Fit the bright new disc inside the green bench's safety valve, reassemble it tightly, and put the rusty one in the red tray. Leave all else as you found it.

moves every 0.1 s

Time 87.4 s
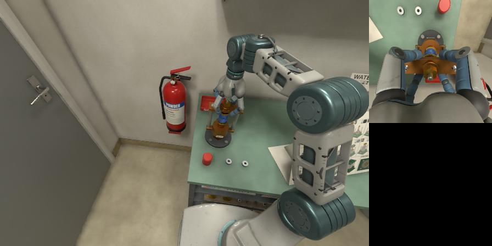C552 R545627373500600500440500580061t500461657i539500657m500541657r460500657e570557305

R500500500t500522492i470500488m500468488r532500488
R500498500m500469487
R500492500
R500484500
R500474500
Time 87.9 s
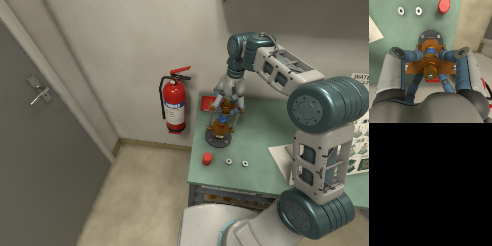C552 R545625373500600500440500580059t500462657i538500657m500540657r461500657e570556305

R500465499
R500461499
R499462498e499498501
R500468493e502497498
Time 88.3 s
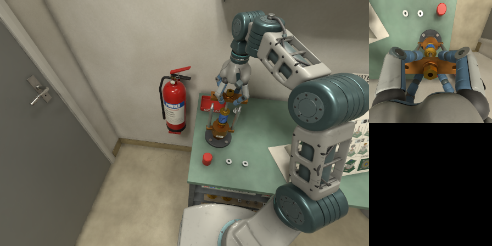C552 R545610373500600500440500580058t500462657i538500657m500540657r461500657e569555305

R502479486e504492489
R503496476e507489477
R504514469e512492469
R508530467
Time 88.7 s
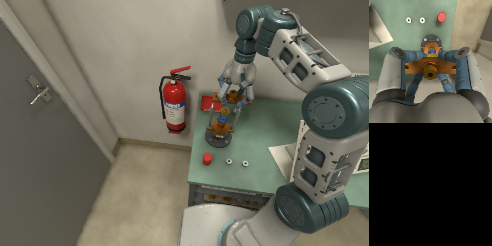C552 R547608363500600500440500580058t500462657i538500657m500540657r461500657e573551296

R510540468
R511547474
R513549480
R515548480
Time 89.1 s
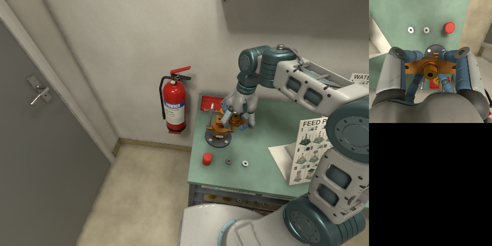C552 R551629352501600500440500580058t500462657i538500657m500540657r461500657e577550286

R515547479
R515547478
R514546477
R514546477
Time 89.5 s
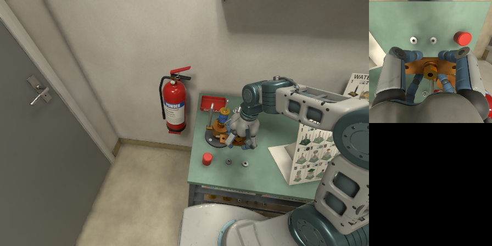C552 R558651343500600500440500580058t500462657i538500657m500540657r461500657e578551283

R513545478
R510541482
R507534487
R504525492e497510508
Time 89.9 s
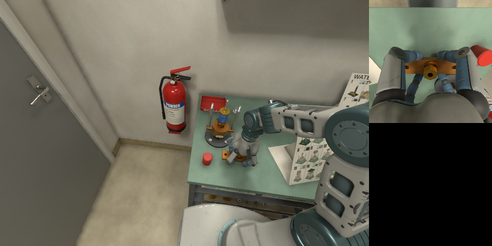C552 R562670335500600500440500580058t500462657i538500657m500540657r461500657e577553287

R502518496
R501511498
R500507500
R500502500t500520493m499469487r530500487
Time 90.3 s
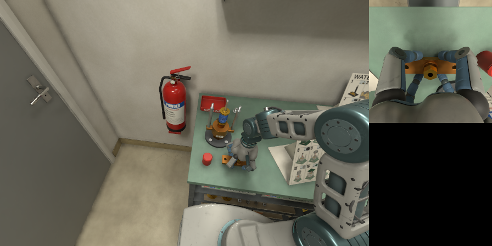C552 R563677334500600500440500580058t500462657i538500657m500540657r461500657e576556290

Rm499470487
Rm499470487
Rm499470487
R500501500t500513496i481500493m499480493r520500493
R500500500t500503499i495500499m500495499r505500499
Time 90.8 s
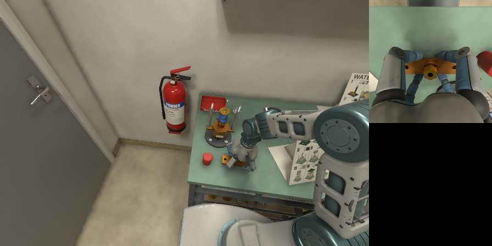C552 R563677334500600500440500580058t500462657i538500657m500540657r461500657e576556290

Rt500499500i502500500m500502500r498500500
Rt500497500i503500500m500503500r497500500
Rt500493500i506500500m500506500r494500500
Rt500491500i509500500m500508500r492500500
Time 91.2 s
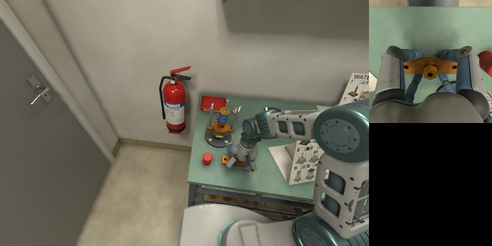C552 R563677334500600500440500580070t500456657i543500657m500545657r455500657e576556290

Rt500492500i508500500r493500500
Rt500497500i504500500m500502500r497500500
R500498500
R500493500r501500500
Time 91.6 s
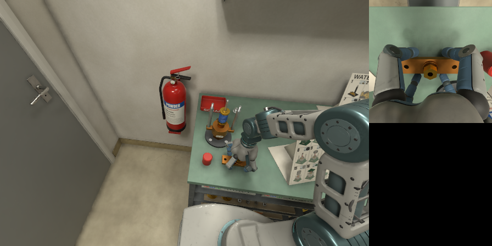C552 R563676334500600500440500580079t500451657i549500657m500549657r451500657e576556290

R499486500
R498479502
R496471506t500509500i491500500m500491500r509500500
R492461512t500511500i489500500m500488500r512500500
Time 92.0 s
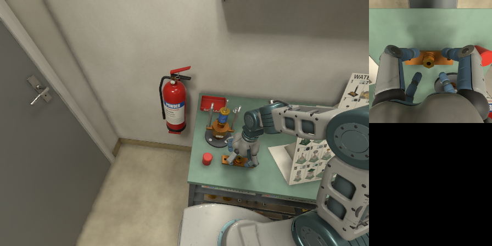C552 R561666336500600500440500580069t500456657i544500657m500544657r456500657e578553285

R489454515t500511500i489500500m500488500r512500500
R488452516t500511500i489500500m500488500r512500500
R488451517t500511500i489500500m500489500r511500500
R488451518t500501499i498500499m500497499r503500499
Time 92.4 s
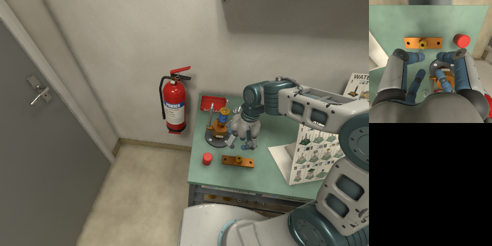C552 R556645343500600500440500580041t500470657i531500657m500530657r470500657e579550281

R487451518t500508497i486500495m500486495r514500495
R487451519t500502500i498500500m500499500r501500500
R487451520t500509498i488500496m500487496r512500496
R487452521t500515494i479500490m500478489r522500489
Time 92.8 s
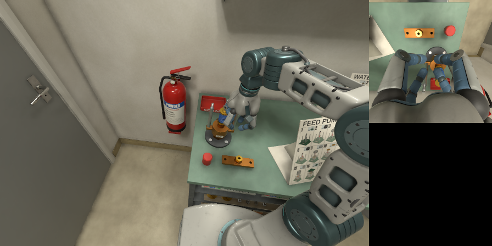C552 R551623351500600500440500580025t500476655i522500654m500521654r479500654e578549284

R487456525t500498501i502500501m500502501r498500501
R488466531t500503500i496500499m500496499r504500499
R490479536t500491505i513500507m500514507r486500507
R493493539e486513538
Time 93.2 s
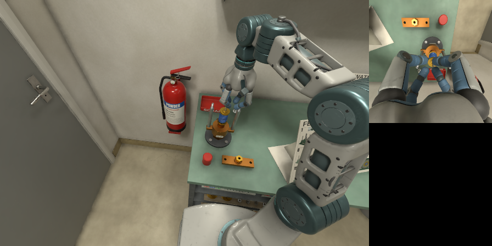C552 R546610364500600500440500580025t500476656i521500655m500520655r480500655e572550295

R495505535m500510504e489515533
R498516523e495511520
R499520511t500505500i496500501m500496501r504500501e498506508
R500520503m500496500r504500500e500502501
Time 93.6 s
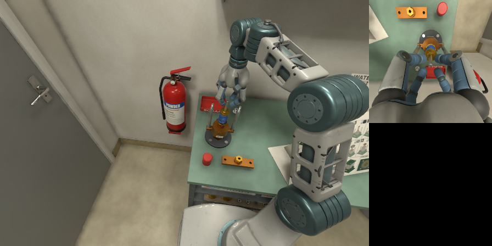C552 R545617373501600500440501580030t500476658i525500658m500524658r476500658e569555305

R500518501t500506500i495500500m500495500r505500500
R500514500t500506500i494500500m500494500r505500500
R500509500t500506500i494500500r505500500
R500504500t500506500i494500500m500495500r505500500
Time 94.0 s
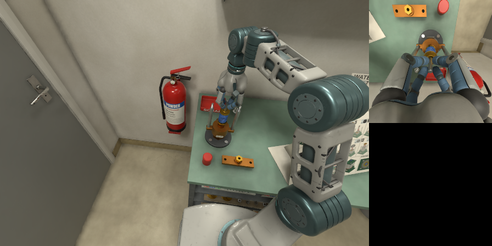C552 R545622373501600500440500580016t500483658i518500658m500518658r481500658e569556305

Rt500506500i494500500m500494500r505500500
Rt500506500i494500500m500494500r505500500
Rt500506500i494500500m500494500r505500500
Rt500501499i494500499m500499499r505500500
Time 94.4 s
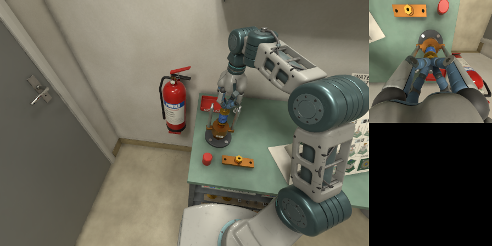C552 R545622373500600500440500580007t500488659i513500659m500514659r486500658e569556305

Rt500505497i494500497m500494497r504500498
Rt500514492i481500488m500480488r518500489
Rt500522487i470500478m500468479r530500479
Rt500525484i465500473m500463473r534500474
Ri466500474r534500474
R500497500t500523484
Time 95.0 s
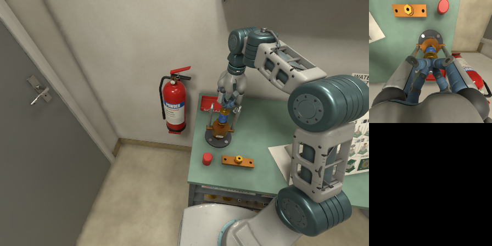C552 R545622373500600500440500580003t500491657i510500657m500513658r488500657e569556305

R500491500
R500486499
R500485496
R501487489
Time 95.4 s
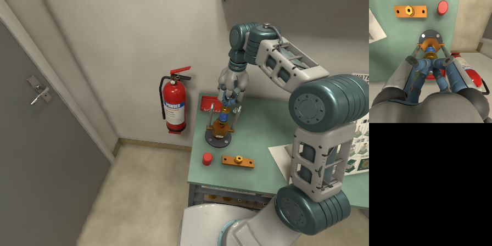C552 R545618372500600500440500580003t500491657i510500657m500513658r488500657e570555304

R502491476
R503500463
R504512455
R504521453
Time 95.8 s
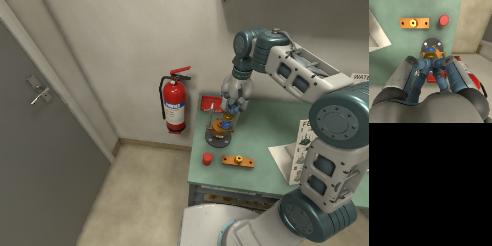C552 R547619359501600501440500580003t500491657i510500657m500513658r488500657e574551292

R504526454
R504526458
R503522466
R502516475t500520487i469501476m499463472r535501474
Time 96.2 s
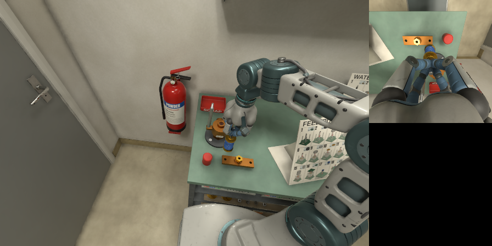C552 R548629342501600501440500580003t500492656i509500657m500514658r487500657e579548278

R501512484
R501509491i469501476r535501473
R500507496
R500505499i469501476m499462471r535501473
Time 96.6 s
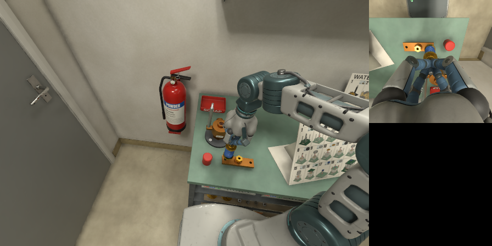C552 R548636336500600500440500580003t500492656i509500657m500514658r487500657e579548275

R500504500i469502476m499462471r535501473
R500502500i469502476m499462471r535502473
R500500500i469502476m499462471r535502473
Ri469502477m499462471r535502473
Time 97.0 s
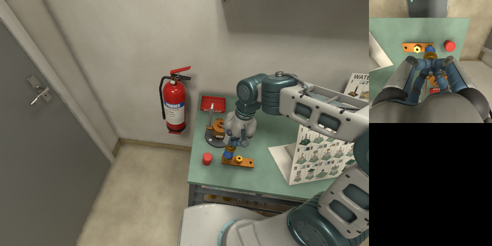C552 R548637336500600500440500580003t500492656i509500657m500514658r487500657e579548275

Ri469502477m499462471r535502473
Rt499520488i469502477m498462471r535502473
R500500502t499519488i469502477m498462471r535502473
R498505505t499519488i469502477m498462471r535502473
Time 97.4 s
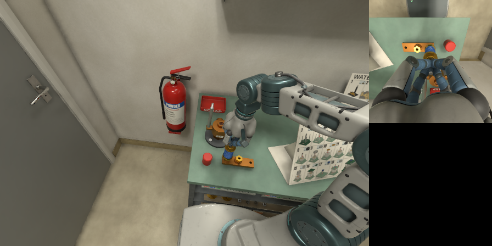C552 R548638337500600500440500580003t500492656i509500657m500514658r487500657e579548276

R498509506i469503476m498462470r535503472
R499509503i469503476m498462470r535503472
R499506500t499519488i469503477m498462470r535503472
R500502499t499519488i470503477m498462470r536503472
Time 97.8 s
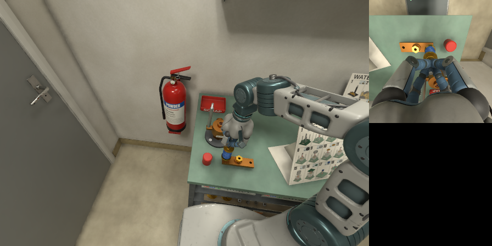C552 R548642338500600500440500580003t500492656i509500657m500514658r487500657e578549278

Rt499519488i470503477m498462470r536503472
Rt499519488i470503477m498462470r536503472
Rt499519488i470503477m498461470r536503472
R500500499i470503478m498461470r536503472
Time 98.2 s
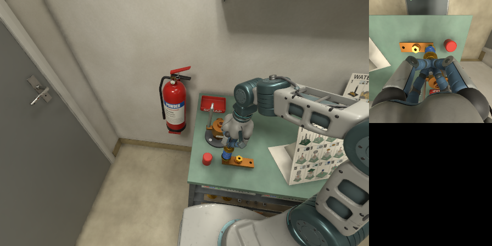C552 R548642338500600500440500580003t500492656i509500657m500514658r487500657e578549278

R500503497t499519489i470503478m498461470r536503472
R501504495t499518488i470503477m498461469r536503471
R502504494t499518488i470503477m498461469r536503471
R502503496t499518488i470503477m498461469r536503471
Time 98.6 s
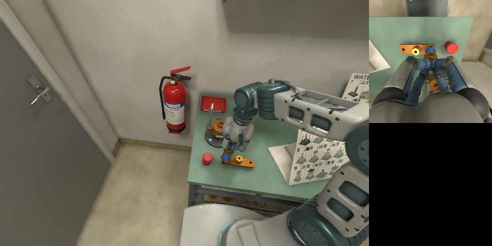C552 R548644336500600500440500580003t500492656i509500657m500513658r487500657e578549278

Rt499518489i470504478m498461469r536503471
R500500499t499518489i470504478m498461469r536503471
Rt499518489i471504478m498461469r536503471
Rt499518489i471504478m498461469r536503471
R500501499t499511494i481503488m498474484r524502485
Rt500502499i497500498m500495498r504500498
Rt500498500i502500500m500502500r498500500
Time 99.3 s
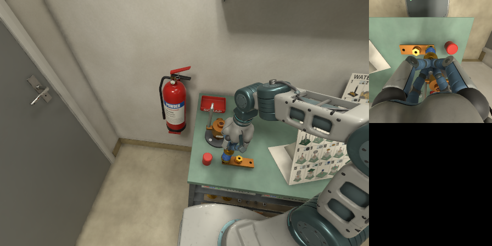C552 R548644336500600500440500580004t500491657i510500657m500514658r487500658e578548277

R500501500t500496500i504500500m500504500r497500500
Rt500491500i508500500m500507499r493500499
Rt500486500i513500500m500511498r488500499
Rt500490500i510500500m500506499r491500500
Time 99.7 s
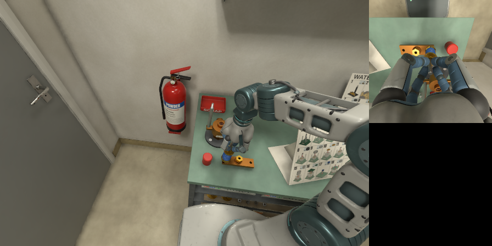C552 R549644335500600500440500580021t500482657i518500657m500521658r479500657e578548277

Rr497500501
R500496500r501500500
R500490500t500500501i501500501m500499500
R500484500t500491501i509500501m500508500r492500500
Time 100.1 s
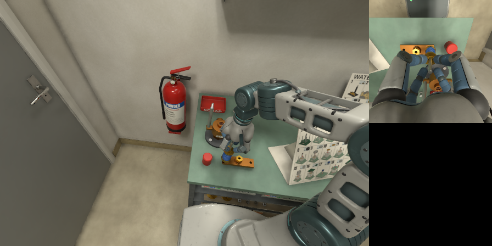C552 R548642335500600500440500580029t500476657i523500657m500524657r476500657e578548277

R500479501r492500500
R498475509
R495474521
R492475534
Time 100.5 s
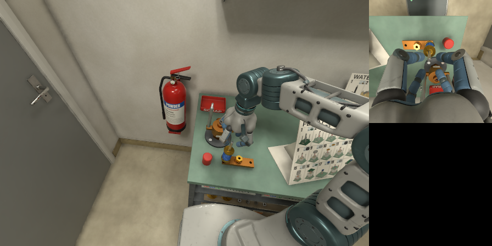C552 R548634338500600500440500580045t500468658i531500658m500532657r469500657e579548278

R489477544
R491482551e485511542
R495490555e484515545
R501498551
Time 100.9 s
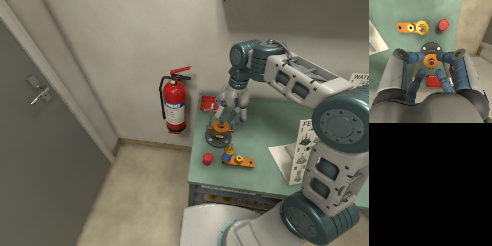C552 R544624360500600499440501580046t500468658i532500658m500532657r468500657e572552295

R503506542
R503514528
R502522513
R501529503
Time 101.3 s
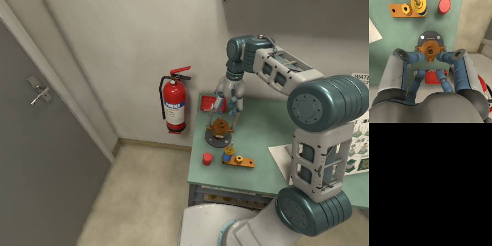C552 R545628373500600499440501580046t500468658i532500658m500532657r468500657e569556306

R501533500
R500535500
R500536500
R500532499t500506500i494500500m500495500r505500500
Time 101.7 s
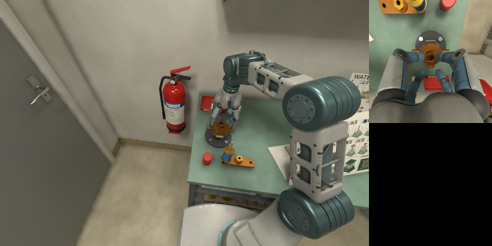C552 R545644373501600500440501580046t500468658i532500658m500532657r468500657e569559308

R500525500
R500519500t500506500i494500500r505500500e500507502
R500514500t500506499i494500499m500495500r505500500
R500508500t500506500i494500500m500495500r505500500
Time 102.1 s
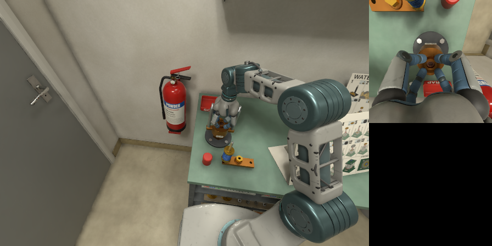C552 R545654373501600500440500580033t500475658i525500658m500527657r474500657e568562310

Rt500503500i499500500m500495500r505500500
R500501500t500503498i495500498m500496498r504500498
Rt500510494i485500492m500487493r514500493
Rt500516492i475500487m500477488r523500488
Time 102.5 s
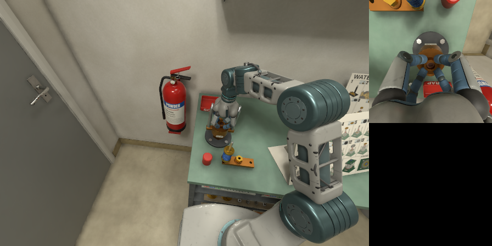C552 R545654373500600500440500580028t500477657i523500657m500524657r476500657e568562310

Rt500513494i480500490m500482491r519500491
Rt500512495i481500491m500483492r518500491
R500497500
R500491500
R500483500t500513494i480500490m500481491r519500490
